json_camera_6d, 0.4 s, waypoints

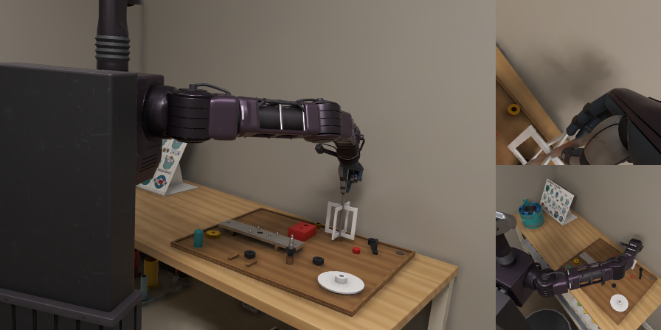R 292 74 1439, -7 97 23, 43 -18 89, 13, tips 13 27 104, 20 51 105, 5 53 105, -8 34 55, -18 33 50. Base. Camera 547, 7 -97 -22
{"arm": {"position": [0.292, 0.074, 1.439], "rotation": [-0.901, -0.157, 0.404, 0.428, -0.179, 0.886], "gripper": 0.013, "thumb": [0.013, 0.027, 0.104], "index": [0.020, 0.051, 0.105], "middle": [0.005, 0.053, 0.105], "ring": [-0.008, 0.034, 0.055], "little": [-0.018, 0.033, 0.050]}, "base": [0.000, 0.000, 0.000]}

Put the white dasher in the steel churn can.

{"arm": {"position": [0.292, 0.074, 1.439], "rotation": [-0.901, -0.157, 0.404, 0.429, -0.179, 0.886], "gripper": 0.001, "thumb": [0.013, 0.033, 0.104], "index": [0.020, 0.044, 0.105], "middle": [0.005, 0.047, 0.105], "ring": [-0.009, 0.034, 0.056], "little": [-0.018, 0.033, 0.051]}, "base": [0.000, 0.000, 0.000]}
